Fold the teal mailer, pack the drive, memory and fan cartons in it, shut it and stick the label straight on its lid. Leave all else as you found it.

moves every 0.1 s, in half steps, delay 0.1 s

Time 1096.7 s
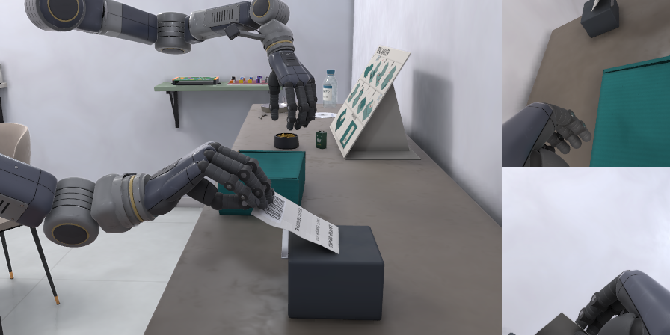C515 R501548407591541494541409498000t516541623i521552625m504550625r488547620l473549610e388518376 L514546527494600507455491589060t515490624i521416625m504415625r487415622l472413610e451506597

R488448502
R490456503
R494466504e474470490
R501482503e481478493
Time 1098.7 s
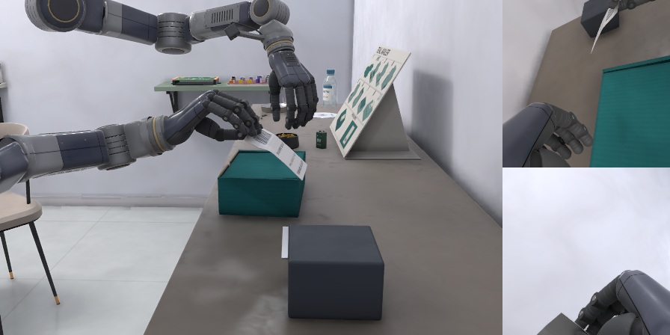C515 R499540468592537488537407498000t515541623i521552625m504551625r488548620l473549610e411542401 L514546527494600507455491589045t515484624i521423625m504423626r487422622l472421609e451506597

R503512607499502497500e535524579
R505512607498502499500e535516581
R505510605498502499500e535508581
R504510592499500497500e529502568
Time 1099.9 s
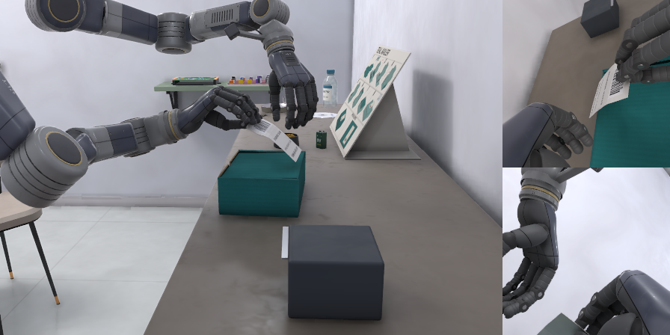C515 R499542502593534485534406498000t515541623i521552625m504551625r488548620l473549610e426547435 L514546526494600507455491589045t515484624i521423625m504424626r487422622l472421609e451506597

hold
hold
R505504504
hold
hold
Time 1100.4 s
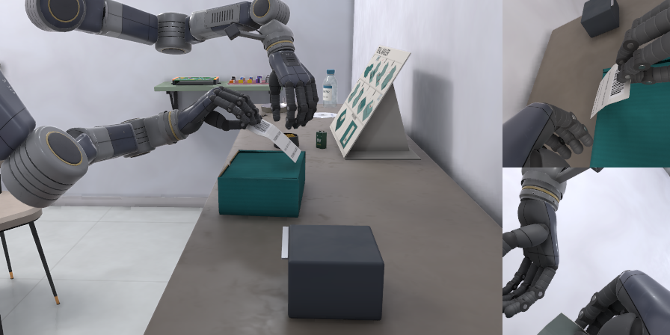C515 R499543502593534485534406498000t515541623i521552625m504551625r488548620l473549610e426547436 L514547527494600507455491589045t515484624i521423625m504424626r487422622l472421609e451506597

R503512503 L503506499
R500520504 L500510496
R498528506 L497512490500502500500
R495532507 L498512488
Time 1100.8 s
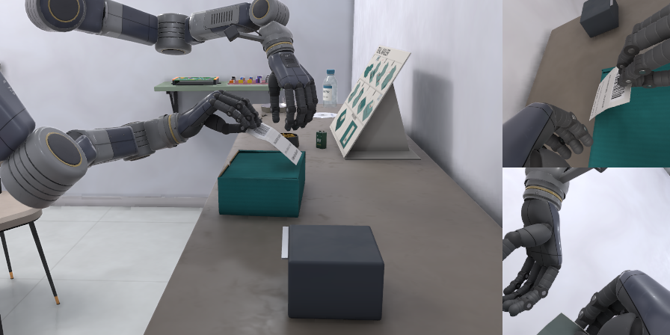C515 R498545503593534485534406498000t515541623i521552625m504551625r488548620l473549610e426548436 L514547526494600507455491589045t515484624i521423625m504424626r487422622l472421609e451507597

R493534506 L496512488
R490532504 L496512488
R490532504 L498512488
R489532506 L498514488
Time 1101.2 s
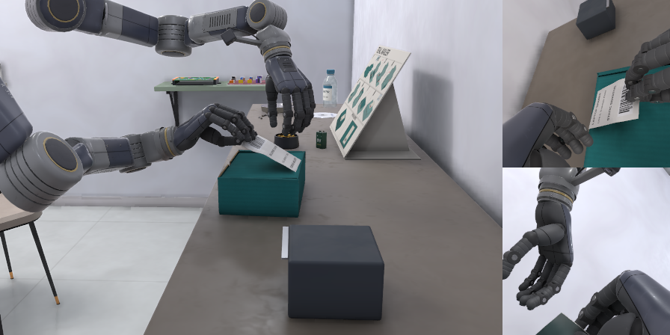C515 R496551503593534485534406498000t515541623i521552625m504551625r488548620l473549610e424550437 L512549523494600507456491589045t515484624i521423625m504424626r487422622l472421609e451508596

R491532505 L496514488
R491532505 L496512488
R493528506 L499510491
R496522505 L500510494
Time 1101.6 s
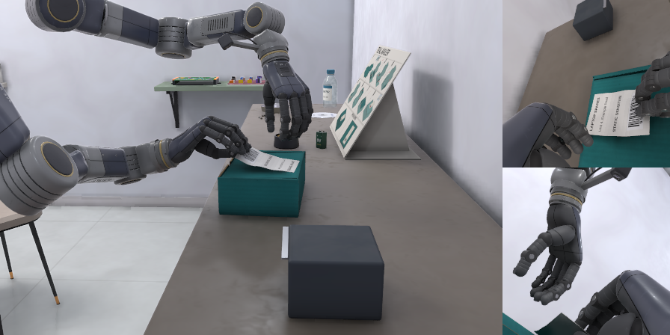C515 R493558504593534485534406498000t515541623i521552625m504551625r488548620l473549610e421551438 L511551520494600507456491589045t515484624i521423625m504424626r487422622l472421609e452509595

R499516504i500493497m501495497r500501500 L501508498500502500500
L502504501
L504502501500500500500
hold
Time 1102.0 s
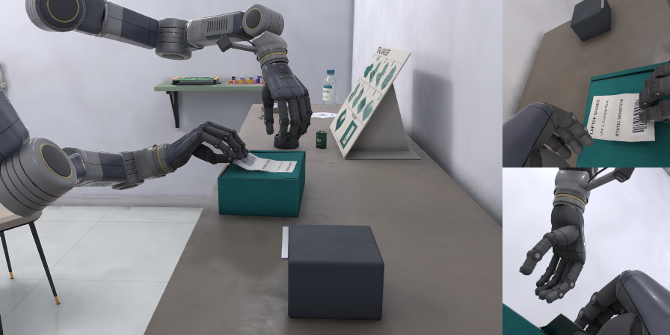C515 R492560504593534485534406498000t515541624i521552625m504551625r488549620l473549610e421552439 L511552519495600507456491590045t515484624i521423625m504424626r487422622l472421609e452510595

R506504502500498500500
R508502497500490500500
R509504493500486500500
R506506496499490502500
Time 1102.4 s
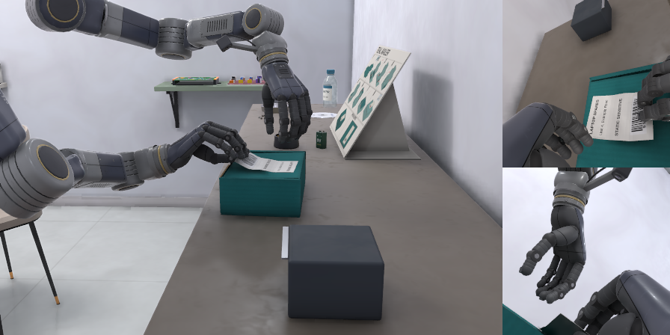C515 R493559503593534489534406500000t516541624i522552625m504550625r488549620l473549610e420552436 L511552519495600507456491589045t515484624i521423625m504424626r487422622l472421609e452510595

hold
hold
hold
L502510490491498496500e493504506
